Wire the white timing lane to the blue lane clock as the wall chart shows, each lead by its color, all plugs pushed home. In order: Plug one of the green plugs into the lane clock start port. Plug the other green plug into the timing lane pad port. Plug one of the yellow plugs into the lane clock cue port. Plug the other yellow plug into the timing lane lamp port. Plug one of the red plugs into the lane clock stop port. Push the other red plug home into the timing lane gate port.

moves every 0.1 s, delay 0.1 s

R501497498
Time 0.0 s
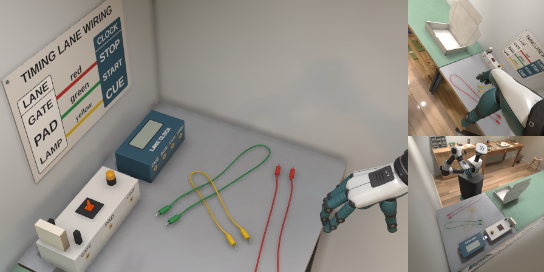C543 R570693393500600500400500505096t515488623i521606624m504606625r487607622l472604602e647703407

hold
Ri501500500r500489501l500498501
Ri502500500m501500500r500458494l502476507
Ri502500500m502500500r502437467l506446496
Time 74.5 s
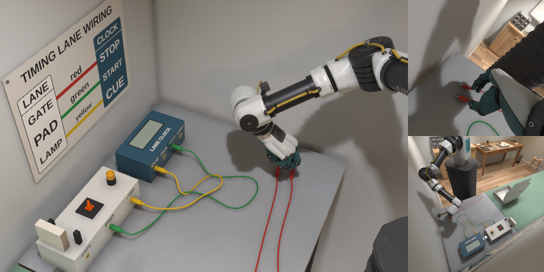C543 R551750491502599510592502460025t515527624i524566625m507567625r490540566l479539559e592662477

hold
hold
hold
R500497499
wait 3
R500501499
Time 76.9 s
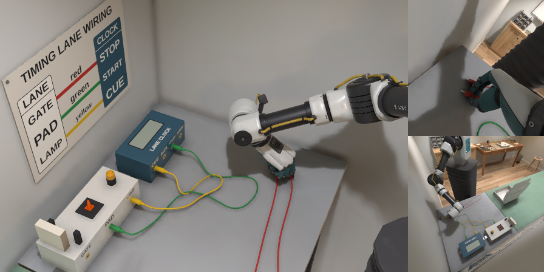C543 R552762492503599510592502461009t515533625i524556626m506556625r490540566l479539559e592678468

Rt502517495i498496498m500494497r500500497l500501498
Rt502520493i498492497m499492496l501500497
Rr500500497l501501497
Rm499491496r500500497l501501497
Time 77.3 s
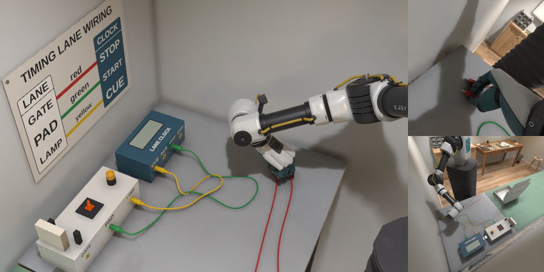C543 R551762492502599510592502461006t515536624i523557625m506556625r490540563l479539557e592679468

R500496499500501500500r500500497
R500491499501502500500r500500497l500500498
R497482499505507501500i499491497r500500497l500500498
R493471499509514502500
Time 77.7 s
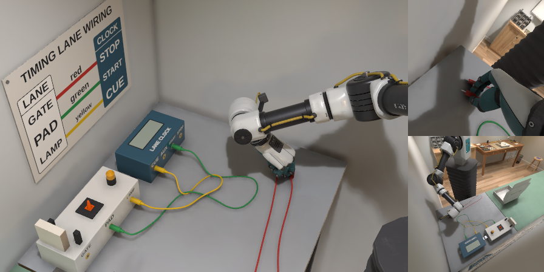C543 R551759492503599512590503457005t515536624i524557625m506556625r490540559l479540554e593675471

R488465499513521502500r500501498l500501498
R485466499515526502500
R483470499516528502500
R482472500517530502500r499501499l500501499
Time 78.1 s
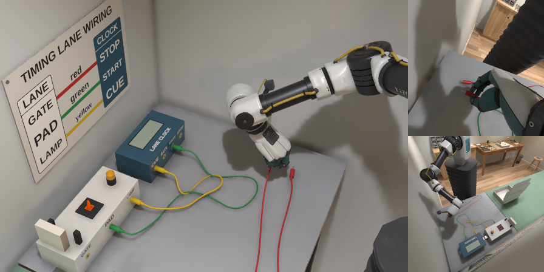C543 R547749493505596527576514437005t515536624i524557625m506556625r490541558l479541552e591664477

R481475500517531502500
R481477501516531502500
R481477501516532502500r500501499
R482477502516533502500
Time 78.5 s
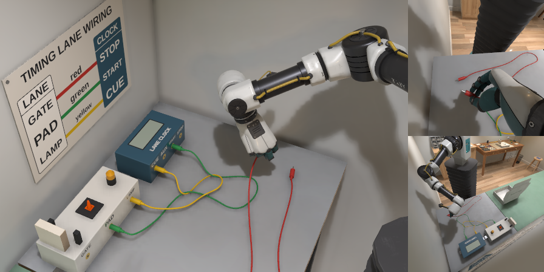C543 R540739494518588543545532417005t515536624i524557625m506556625r490542557l478542551e588656479

R482478501515532503500
R481479502514532503500
R481479502514533503500
R481480503514534503500
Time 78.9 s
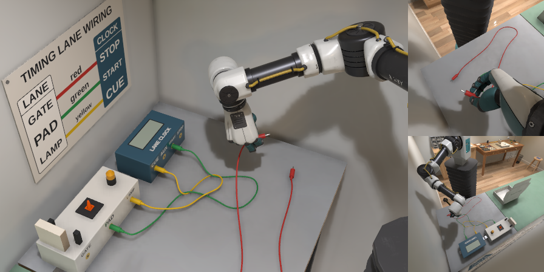C543 R533731495535580548506550413005t515536624i524557625m506556625r490542556l478542551e585653479

R481480503513534504500
R481480504513534505500
R481480504512534505500
R481480504512534505500
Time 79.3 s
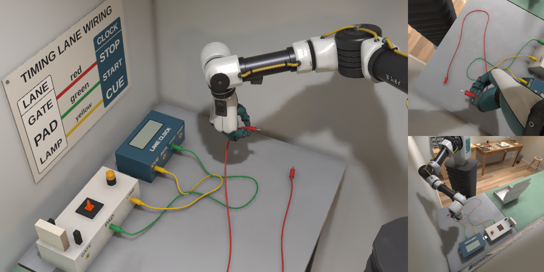C543 R526724497552574542466563430005t515536624i524557625m506556625r490542556l478542551e582654478

R481480504512534505500
R481481504511534505500
R481481504511534506500
R481481505511534507500
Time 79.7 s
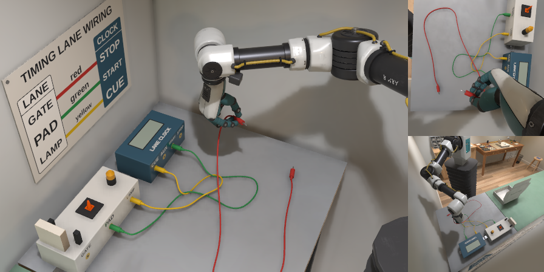C543 R518717498563573526437568462005t515536624i524557625m506556625r490542556l478542551e579655477

R481480506512534507500
R481480505511534508500
R481482504511533508500
R481482505512533509500
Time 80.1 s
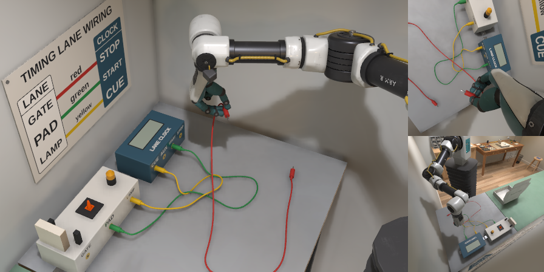C543 R511710500563577507423563505005t515536624i524557625m506556625r490542556l478542551e577656476

R481482505512533510500
R481481505513533510500
R481481504514532511500
R480481503515531512500
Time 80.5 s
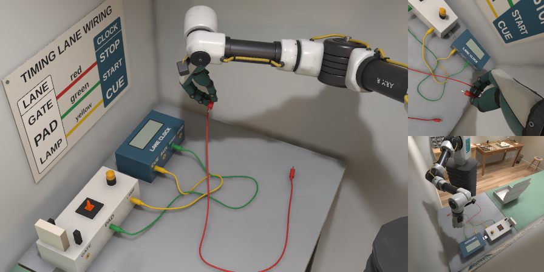C543 R502704502553585494427549548005t515536624i524557625m506556625r490542556l478542551e574659474

R480481503516529512500
R481481502515526511500
R484484501512520509500
R489489500508512505500
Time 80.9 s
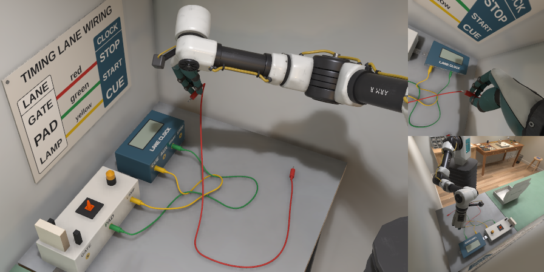C543 R494698504537593495446526580005t515536624i524557625m506556625r490542556l478542551e567666468

R495494500504505502500
hold
hold
hold
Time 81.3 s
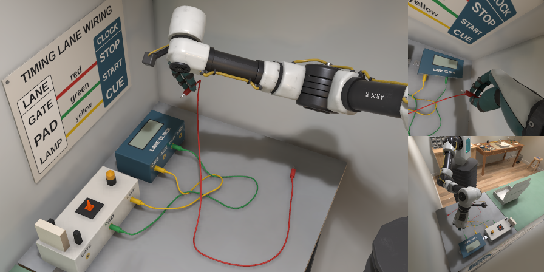C543 R491696504533594497451520585005t515536624i524557625m506556625r490542556l478542551e563669464

hold
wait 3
R502499499
hold
hold
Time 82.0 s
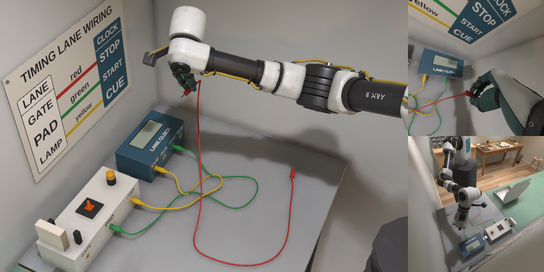C543 R491696504533594497451520585005t515536624i524557625m506556625r490542556l478542551e563669465

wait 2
R501501499e499503500
R501506499e499508500
R501514499e499515500
R501519498e500520500
